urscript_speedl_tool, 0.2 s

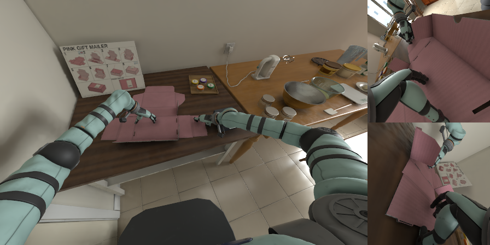R 121 577 439, -7 95 31, -91 -19 37, 29, tips 11 11 90, 13 68 91, 5 37 63. L -202 556 429, -21 97 8, -95 -19 -24, 81, tips 13 11 103, 18 -89 104, 3 -89 106. Base. Head -11 43. Camera 579, 2 79 61, 100 -3 0

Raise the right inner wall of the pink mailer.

speedl(in_tool([0.007, 0.006, 0.004, 0.00, 0.00, 0.00]), a=5) # right
rq_move(163) # right
set_thumb([0.000, 0.000, 0.000]) # right
set_index([0.000, 0.000, 0.000]) # right
set_middle([0.000, 0.000, 0.000]) # right
speedl(in_tool([0.000, -0.002, -0.001, 0.00, 0.00, 0.00]), a=5) # left
rq_move(0) # left
set_thumb([0.000, 0.000, 0.000]) # left
set_index([0.000, 0.000, 0.000]) # left
set_middle([0.000, 0.000, 0.000]) # left
set_base([0.000, 0.000, 0.00])
set_head([0.00, 0.00])
